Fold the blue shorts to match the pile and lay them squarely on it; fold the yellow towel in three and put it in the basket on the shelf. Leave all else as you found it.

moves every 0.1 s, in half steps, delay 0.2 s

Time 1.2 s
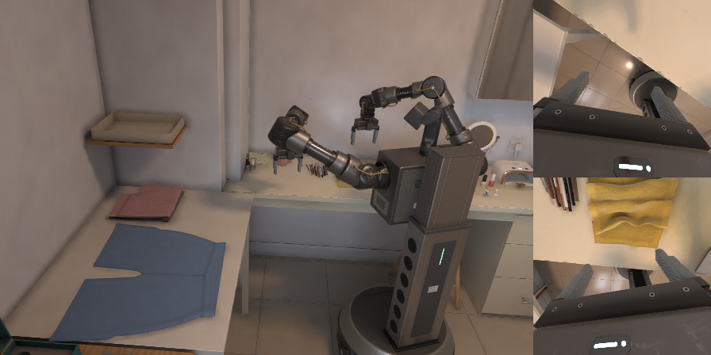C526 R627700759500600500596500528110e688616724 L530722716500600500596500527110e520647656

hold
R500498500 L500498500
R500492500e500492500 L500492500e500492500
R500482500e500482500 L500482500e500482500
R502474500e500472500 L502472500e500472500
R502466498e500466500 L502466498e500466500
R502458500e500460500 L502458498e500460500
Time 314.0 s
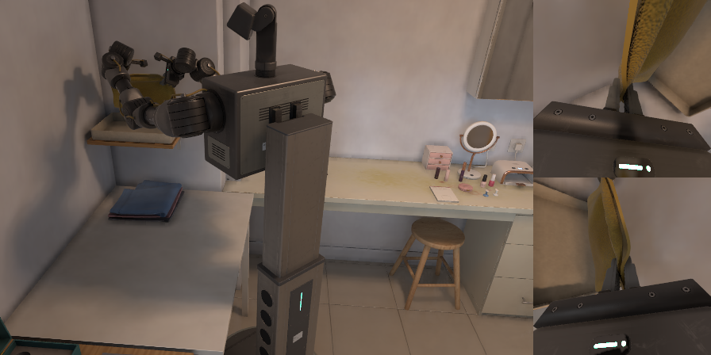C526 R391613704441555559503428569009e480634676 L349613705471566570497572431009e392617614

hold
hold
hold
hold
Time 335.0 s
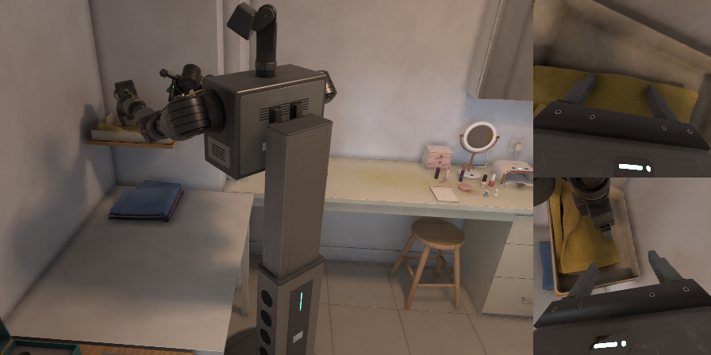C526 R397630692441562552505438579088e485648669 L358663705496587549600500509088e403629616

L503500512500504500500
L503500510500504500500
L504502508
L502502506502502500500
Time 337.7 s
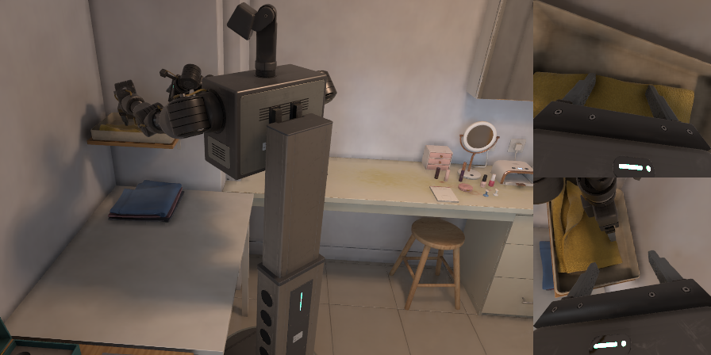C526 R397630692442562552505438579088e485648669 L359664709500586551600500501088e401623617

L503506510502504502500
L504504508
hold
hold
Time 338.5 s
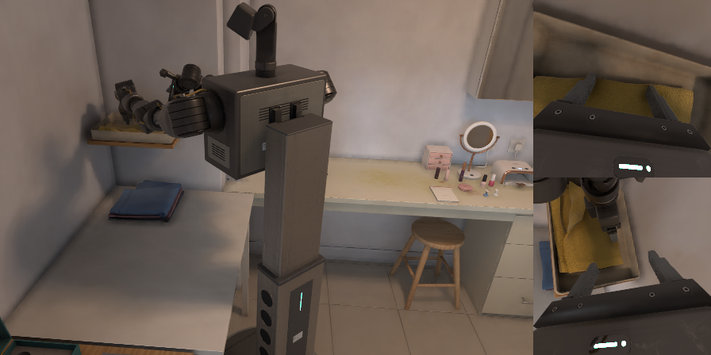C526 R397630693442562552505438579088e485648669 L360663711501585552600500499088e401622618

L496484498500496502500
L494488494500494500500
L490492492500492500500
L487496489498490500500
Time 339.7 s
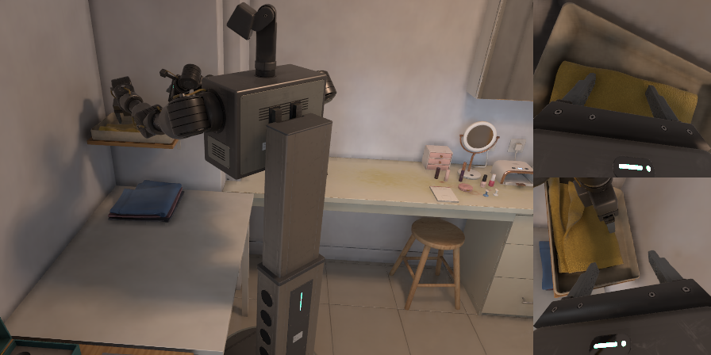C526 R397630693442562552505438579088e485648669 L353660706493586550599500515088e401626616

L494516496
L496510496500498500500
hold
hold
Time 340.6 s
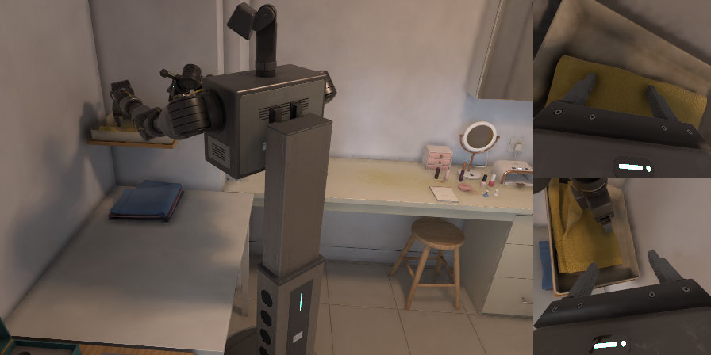C526 R397630693442562552505438579088e485648669 L352663705492586550599500517088e401627615

hold
hold
hold
L498510502
hold
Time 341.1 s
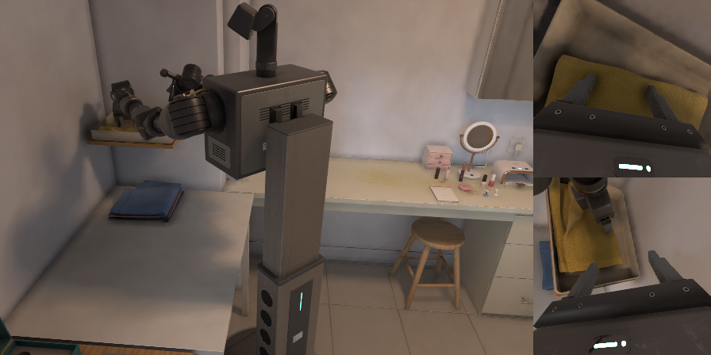C526 R397630693441562552505438579088e485648669 L352663705492586550599500517088e401627615

L498510504
L500510506500502500500
L502510508
L503510510502504500500
L505508512502504500500
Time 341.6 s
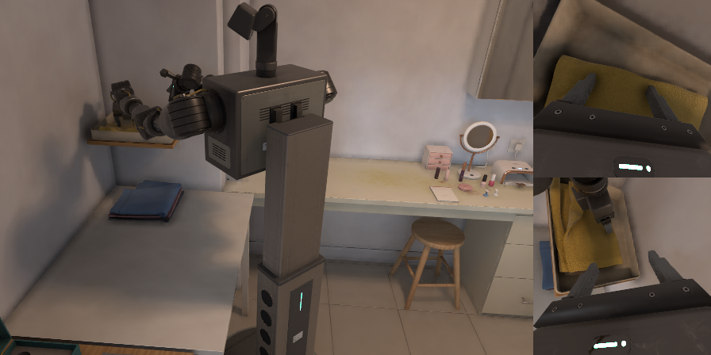C526 R397630692441562552505438579088e485648669 L352663706492586550599500516088e400627616

L507508514504506500500
L509508516504506500500
L511506517504506500500
L511506515504506500500
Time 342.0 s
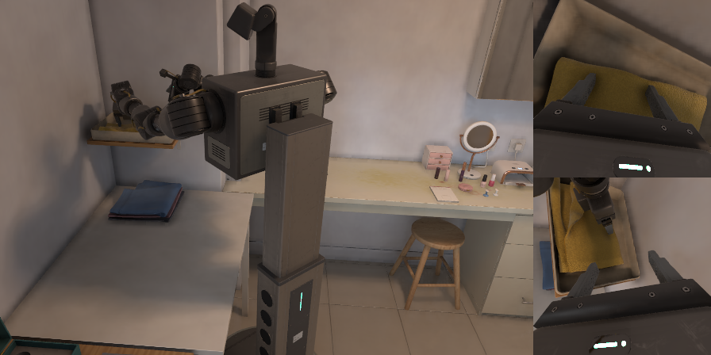C526 R397630692441562552505438579088e485648669 L353663707493585552599500513088e401626616

L511506515504506500500
L511506515504506500500
L513506517504508500500
L513504517
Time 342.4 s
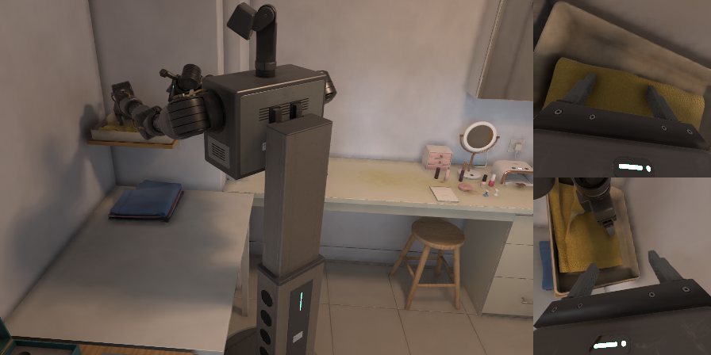C526 R397630692442562552505438579088e485648669 L354663709494583555600501510088e401626616

L513504515502506498500
L511504515504506498500
L511504515504506500500
L511504513504506500500
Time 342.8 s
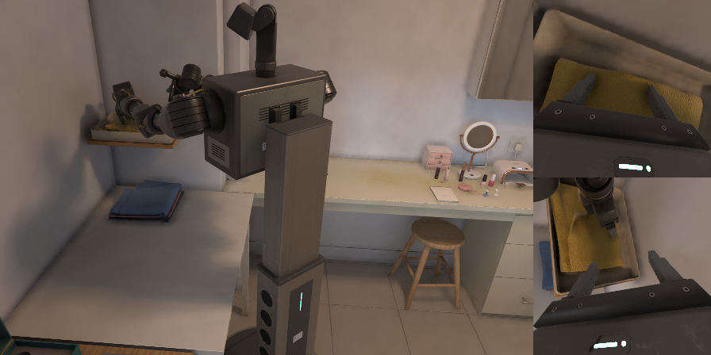C526 R397630693442562552505438579088e485648669 L356663711497582557600500506088e401625617

L509504510502506500500
L507504510502504500500
L507504510502504500500
hold
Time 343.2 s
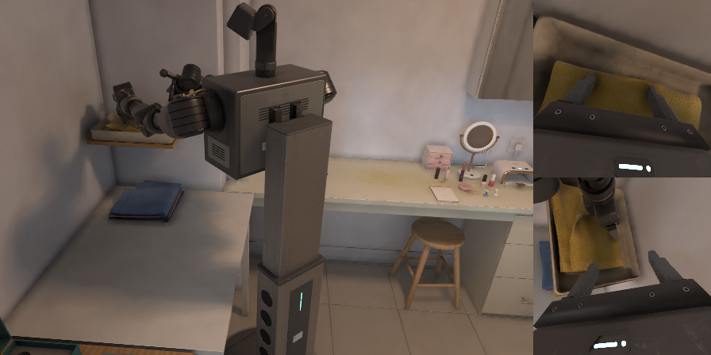C526 R397630693442562552505438579088e485648669 L357663713498581558600501503088e401624617

hold
hold
L504496502500500500517
L502488502
L502486500
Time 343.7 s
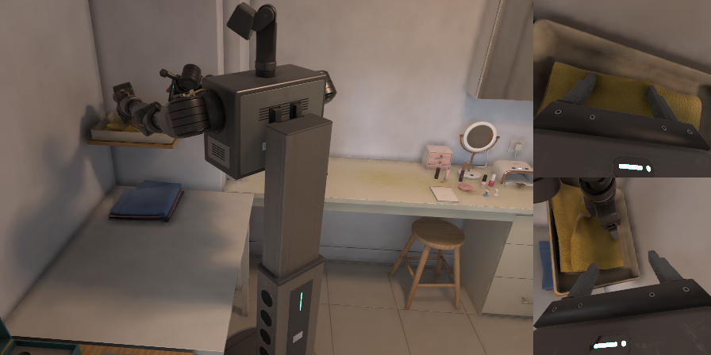C526 R397630693442562552505438579088e485648669 L357663713499581559600500502088e401623617

L500484498500498500500
L500490492498496500500
L501494486498494500500
L503498484498494500500
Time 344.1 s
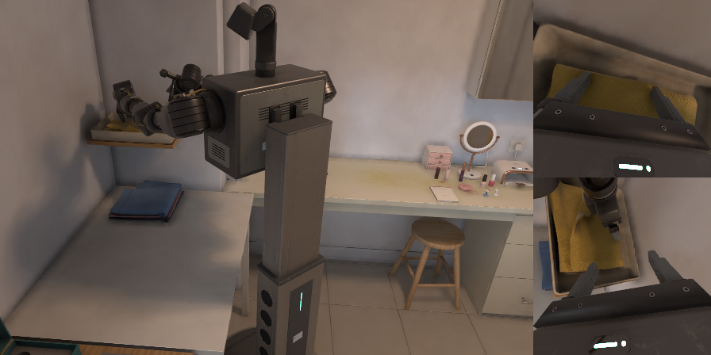C526 R397631693442562552505439579088e485648669 L357660713498581559600500502105e401624617

L503500484498494498500
L501502488
L498506490500496500500
L496512494500498500500
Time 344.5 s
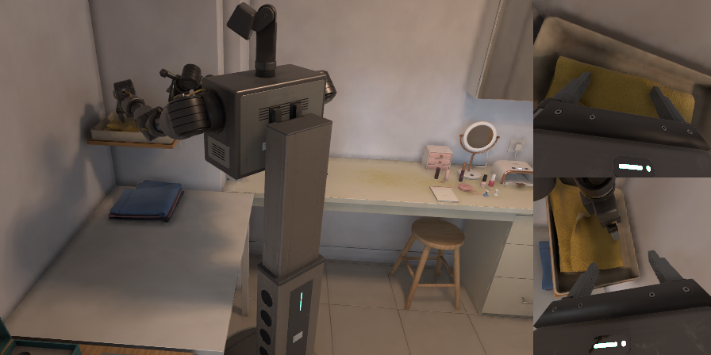C526 R397630693442562552505439579088e485648669 L357660710497582557600500507105e403629616

L494516496
L496512498
L498506498
hold
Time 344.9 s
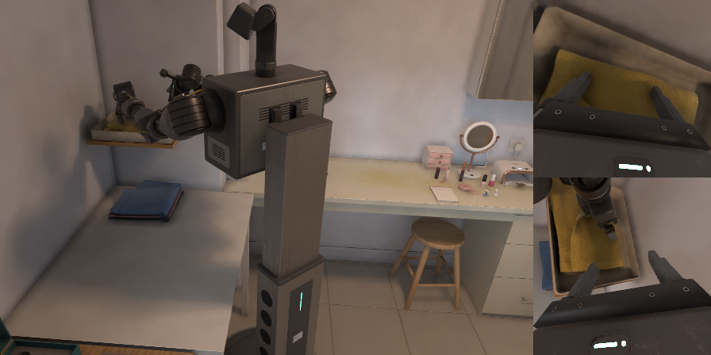C526 R397630693442562552505439579088e485648669 L357662709496582557600499508105e403630616

hold
L500506500
L500508502
L498510504
L498510504
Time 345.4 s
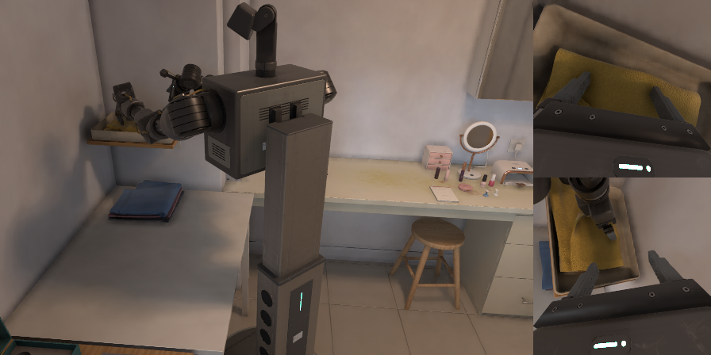C526 R397630693442562552505438579088e485648669 L357663709496582558600500508105e403630616

hold
L498512504
hold
hold
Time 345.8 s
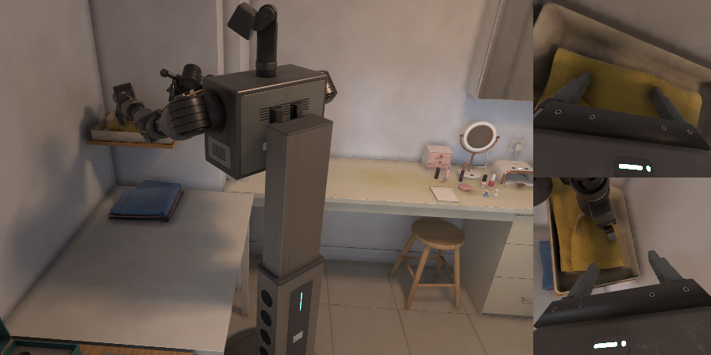C526 R397630692441562552505438579088e485648669 L357663709496582558600500508105e403630615

L500512506
L500512508500502500500
L500512510502504500500
L501510512
L501510512502504498500
L503510514504506498500
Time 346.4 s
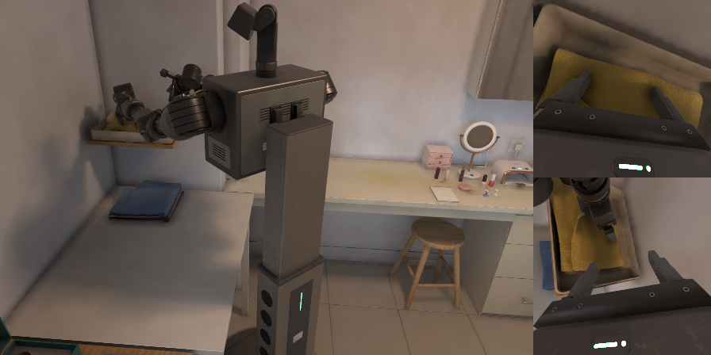C526 R397630692441562552505438579088e485648669 L357663709496581558600500506105e403629616

L505510516504508500500
L505508516504508500500
L507508514504508500500
L507508514506506498500
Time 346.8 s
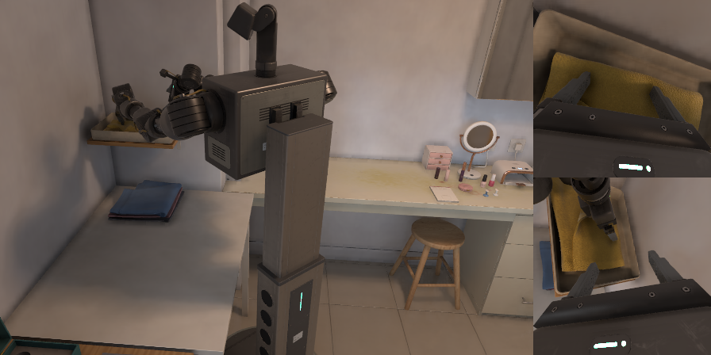C526 R397630692441562552505438579088e485648669 L357663711498580560600500503105e402628616

L507508516506506498500
L507506516506508498500
L507506516504508500500
L507506514504508500500
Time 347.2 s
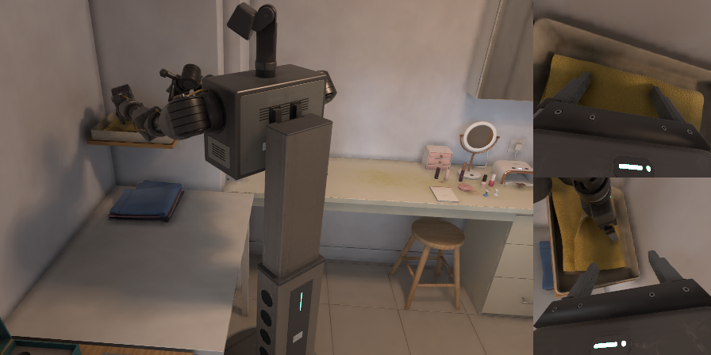C526 R397630692441562552505438579088e485648669 L357663713501577563600500498105e401626616

L507506512504506498500
L507506512504506498500
L507506512504506498500
L507506510
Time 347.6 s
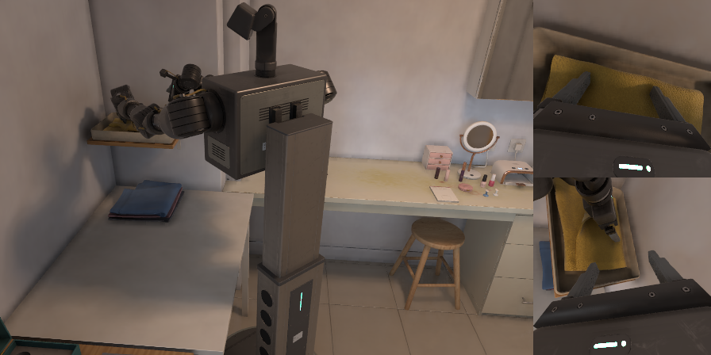C526 R397630692442562552505438579088e485648669 L358663714504576565600500494105e399624616

L505506510502504500500
hold
hold
hold
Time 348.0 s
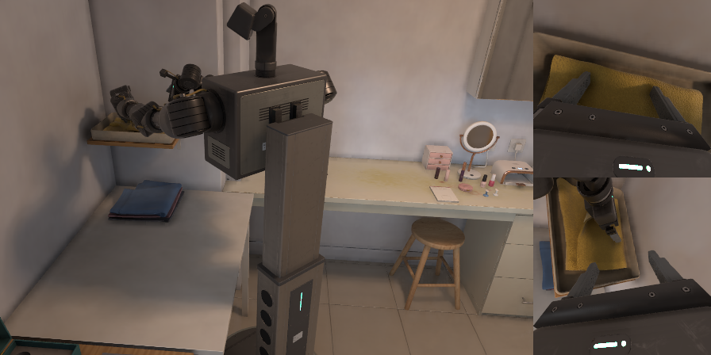C526 R397630692442562552505438579088e485648669 L358663716506574567600500491105e399622616

L504496502
L502486502
L500482502
L498482500498498500500
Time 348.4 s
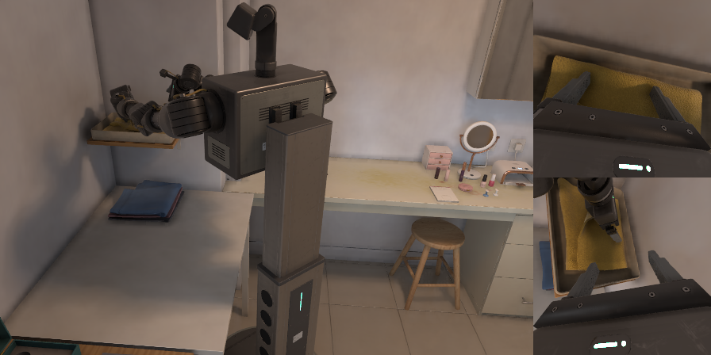C526 R397630693442562552505438579088e485648669 L359662716506574566600500491105e399623616

L494488494496498500500
L489492489496498500500
L483496485494498500500
L481496485494498500500
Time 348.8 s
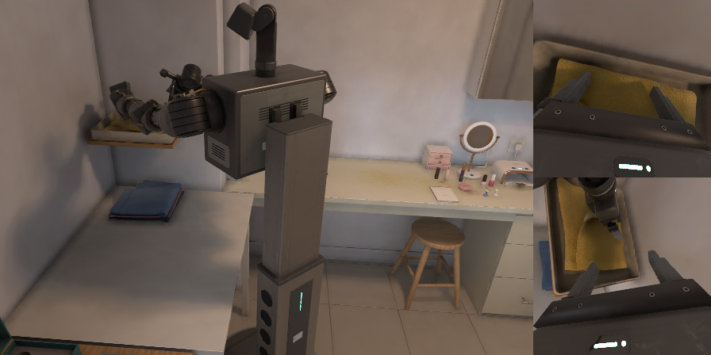C526 R397630693442562552505438579088e485648669 L357659715506576565600500492105e398621616

L483498483494498502500
L487500483494498502500
L491504484
L493508486496498500500
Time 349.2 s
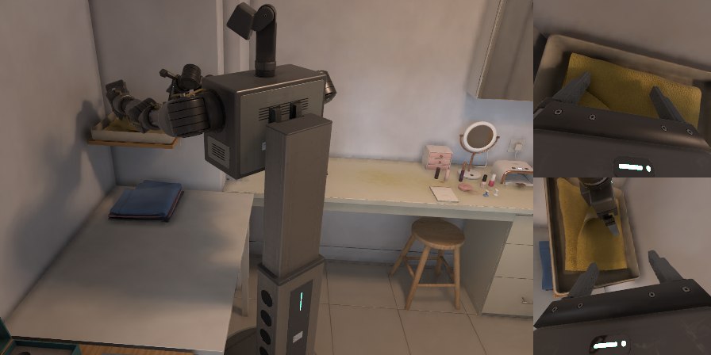C526 R397631693442562552505439579088e485648669 L354659712504578562600500493105e396620615

L495516486
L497516488498500500500
L499512486498500500500
L499506486496500500500
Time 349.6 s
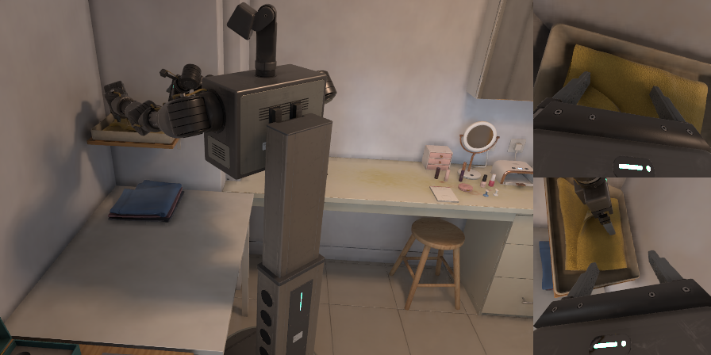C526 R397630693442562552505439579088e485648669 L353661709504580560600500494105e396623614

L499502484496500500500
L499500482494500500500
L499502480494500500500
L499502478494500500500
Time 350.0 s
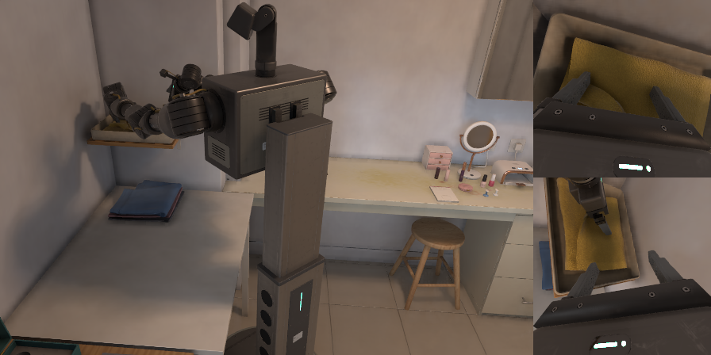C526 R397630693442562552505439579088e485648669 L352662706504581558600500494105e397625614

L499502478494500500500
L499500476494500500500
L499500476494500500500
L499500476494500500500
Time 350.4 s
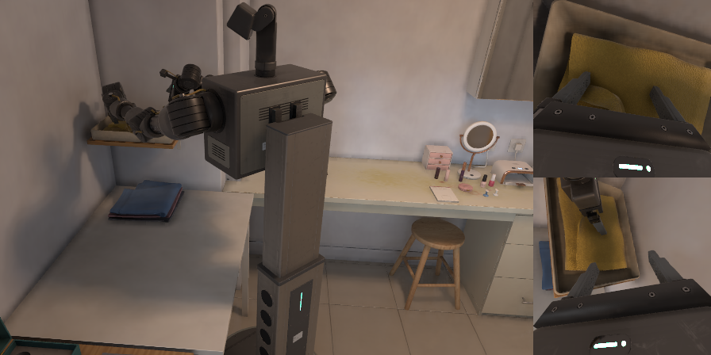C526 R397631693442562552505439579088e485648669 L352662701504583555600500494105e398628613

L499502478494500500500
L499502478494500500500
L499500480494500500500
L499500482494500500500
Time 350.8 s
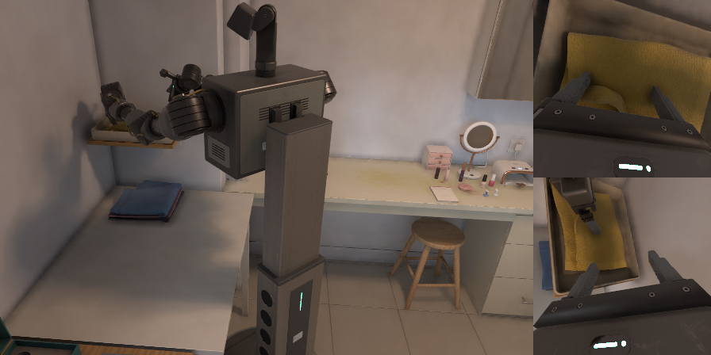C526 R397630693442562552505439579088e485648669 L352662697504586552600499494105e398631612

L499500484494500500500
L499500486
L498500490
hold
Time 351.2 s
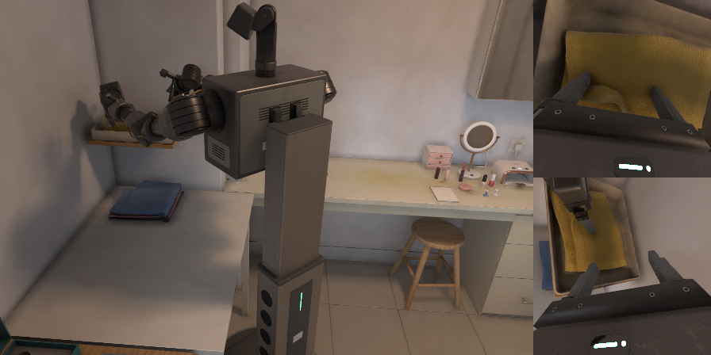C526 R397630693442562552505439579088e485648669 L352662694504587549600499494105e399632612

hold
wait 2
Le512506505
hold
Le520508507
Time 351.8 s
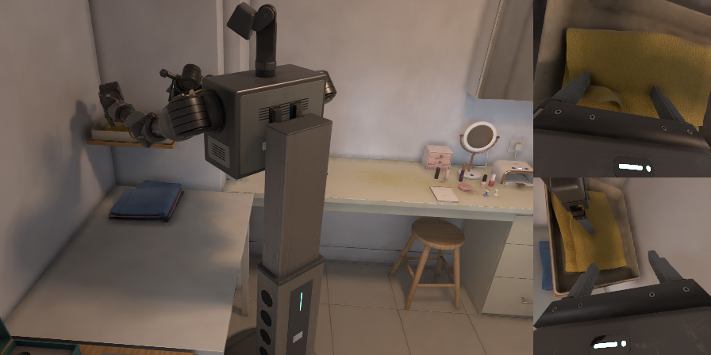C526 R397630693442562552505439579088e485648669 L351662693504587549600499494105e399632612

L502498500498498502500
L502494498
L500492496
L498490494496500500500
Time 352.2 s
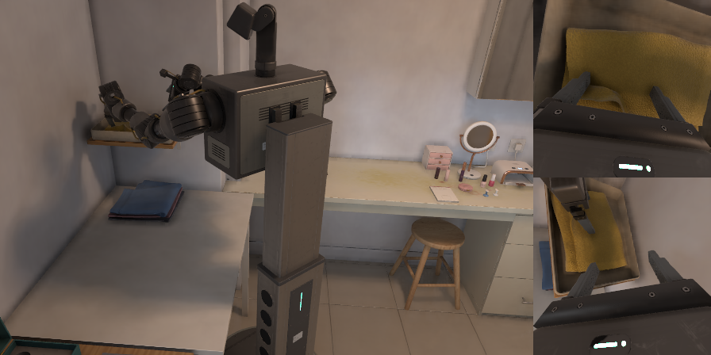C526 R397630693442562552505439579088e485648669 L352662693503588548600500494105e402633613

L498490492
L499490488496500502500
L499494484496500502500
L499496482494500500500
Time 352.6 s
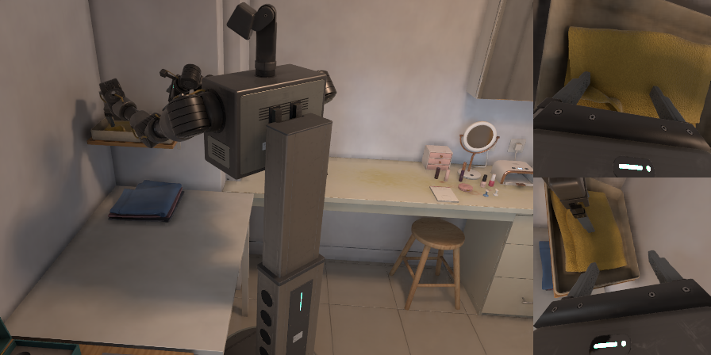C526 R397630693442562552505438579088e485648669 L351660692503588547600500494105e402633613

L499498482494500500500
L499498482494500500500
L499498480494500500500
L499498480494500500500
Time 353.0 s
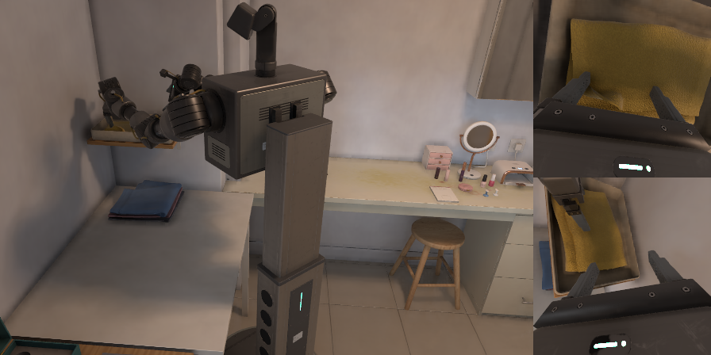C526 R397630693442562552505439579088e485648669 L351659688502590543600500494105e402634613

L499498480
L499500480496500502500
L499500480494500502500
L499498482
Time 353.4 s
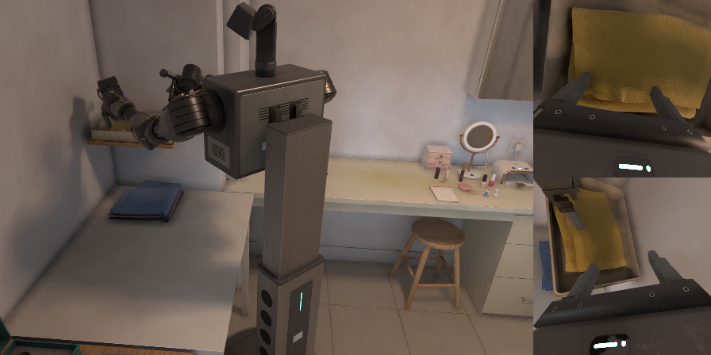C526 R397630693442562552505439579088e485648669 L351659684502592540600500495105e402635612

L499498482496500500500
L501498484
L501498484496500500500
L501498486
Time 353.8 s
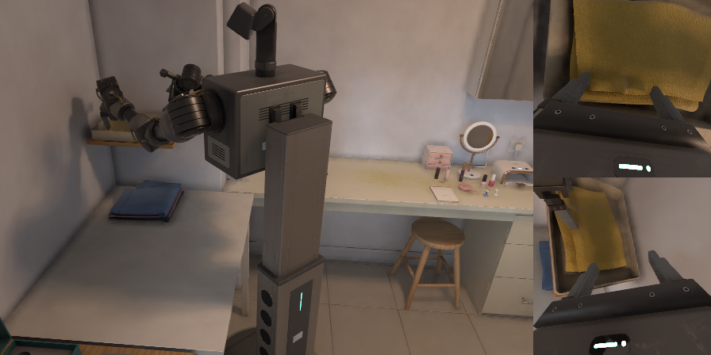C526 R397630693442562552505439579088e485648669 L351659680502593537600501495105e402637611

L499500488498500500500
L500500494498500500500
L500500498
hold
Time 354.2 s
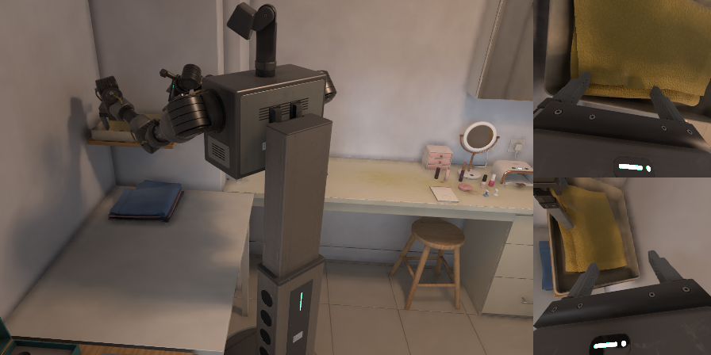C526 R397630693442562552505439579088e485648669 L350659678502593536600500495105e402637611

hold
L500488502502500500500
L500480504
L502474506504500498500
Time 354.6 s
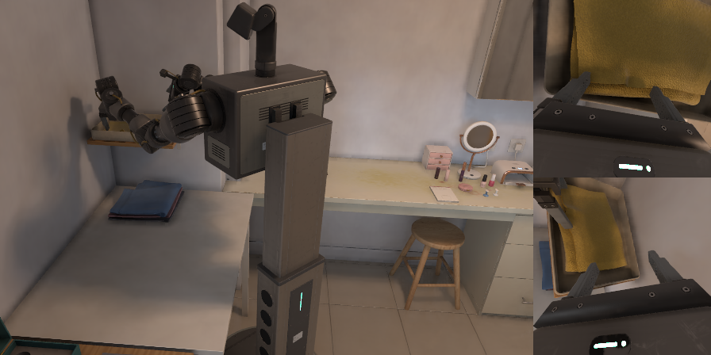C526 R397631693442562552505439579088e485648669 L350658678502593536600500495105e402637611

L502478510504500498500
L501484514506498500500
L503490518506496500500
L505494524506494500500
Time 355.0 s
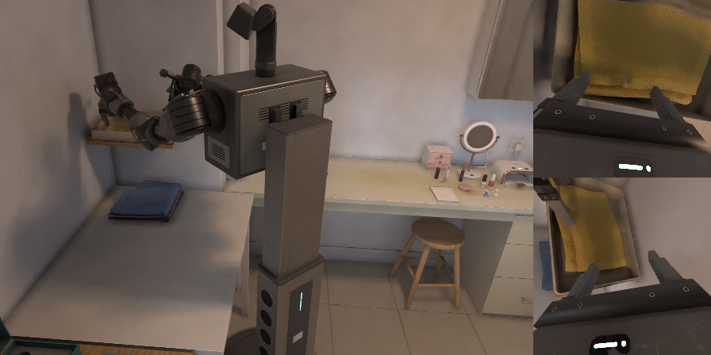C526 R397630693442562552505438579088e485648669 L350654680502592538600500495105e402635612

L507494530508494500500
L506496534508494500500
L508496538508494500500
L508496540508494500500
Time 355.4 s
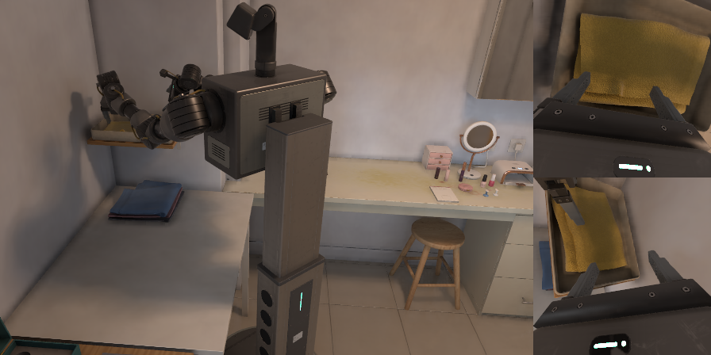C526 R397630693442562552505438579088e485648669 L352653686500590543600500499105e403634614

L508500538510494498500
L506502538510494500500
L506504538508494500500
L508506538508494500500
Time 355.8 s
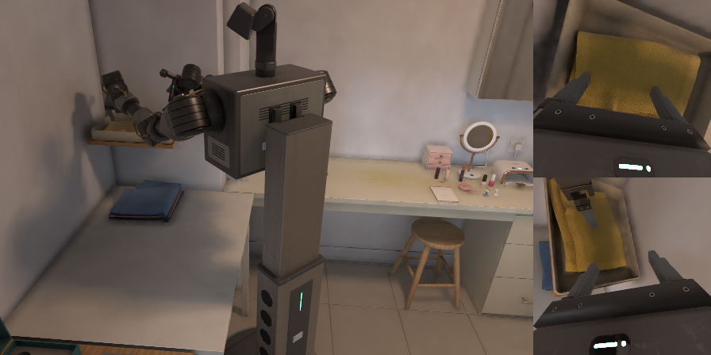C526 R397630693442562552505439579088e485648669 L353653694498588548600500503105e404632615

L508510538508494500500
L508514536508494500500
L506514532508494500500
L505516526508494500500
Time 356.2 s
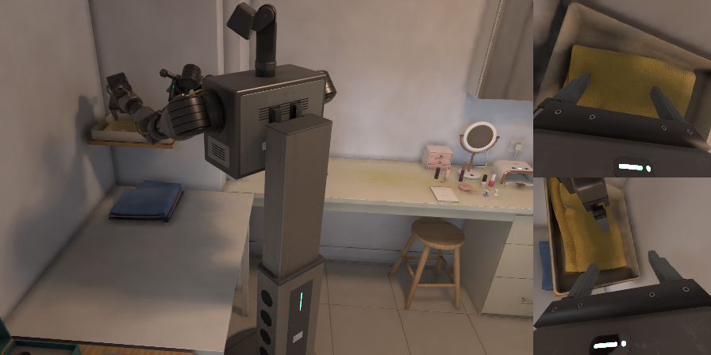C526 R397630693442562552505438579088e485648669 L354654702496585553600500508105e404630616

L505516520506496502500
L505518514504496502500e512508503
L503520512504498500500e512508503
L504524508
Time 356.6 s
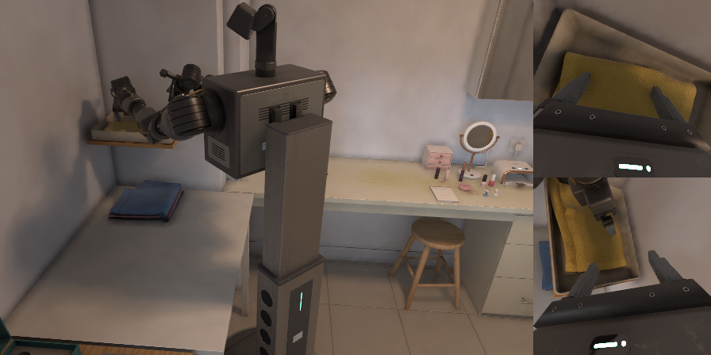C526 R397630693442562552505438579088e485648669 L355658706494583556599500511105e406631616

L500522506502498500500
L500516502
hold
L500500500
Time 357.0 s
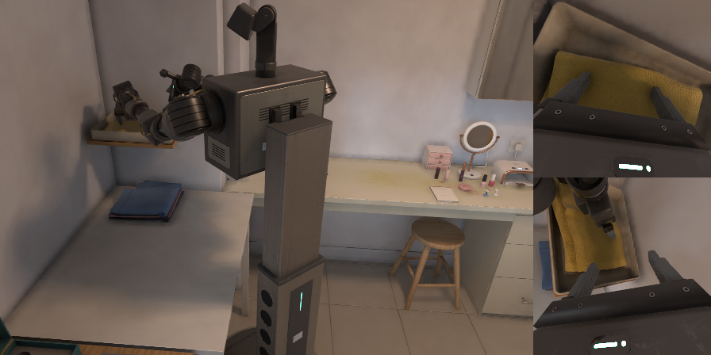C526 R397630693442562552505439579088e485648669 L356662708493582557599500512105e407633616

hold
hold
L500504500
L500508502
L500510504
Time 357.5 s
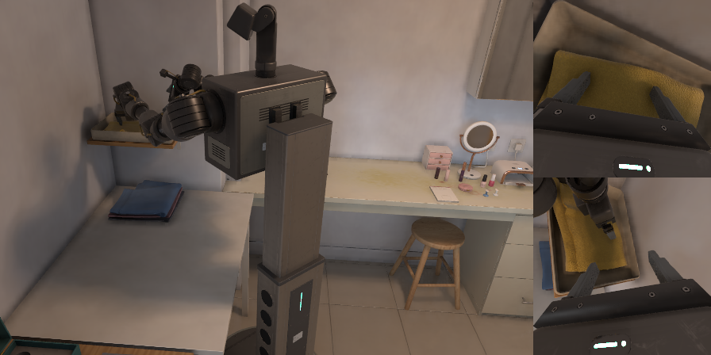C526 R397630693442562552505438579088e485648669 L356662708493582557599500512105e407633616

L500508506
L500510506
hold
hold
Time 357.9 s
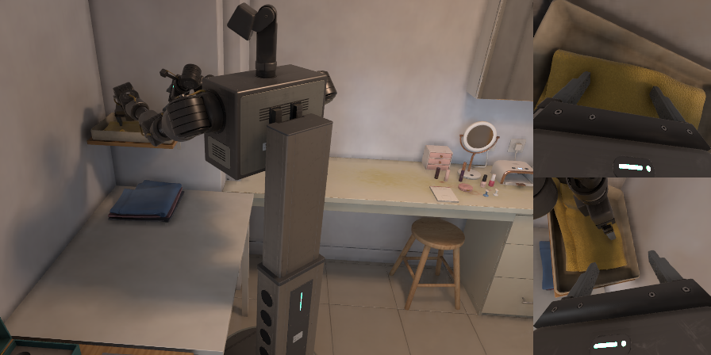C526 R397630692441562552505438579088e485648669 L356663708493582557599500512105e406632616

L498510506
hold
L500510508500502500500
L502510510502506500500
L501510512502506500500
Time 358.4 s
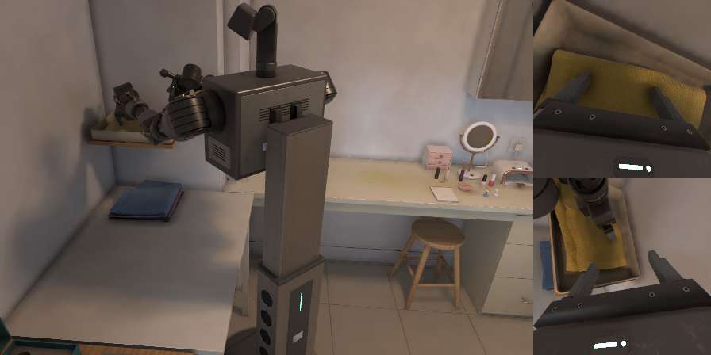C526 R397630692441562552505438579088e485648669 L356663708493582557599500512105e406632617

L501510512502508498500
L503510512502508500500
L503508512504508500500
L505510514504508500500
